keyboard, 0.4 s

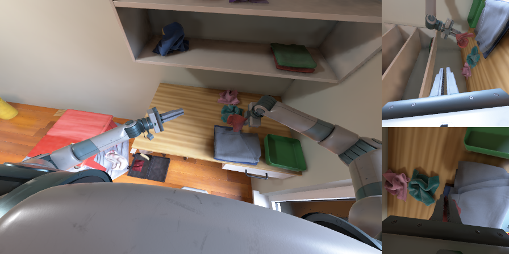R 347 682 455, 5 96 28, -8 29 -95, 10. L -53 541 432, 89 5 45, 7 97 -24, 8. Base. Head 10 58. Camera 1643, 0 85 53, 100 0 0

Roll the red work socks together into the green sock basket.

R> d90 f15 s33 i4 e10 l1 x3
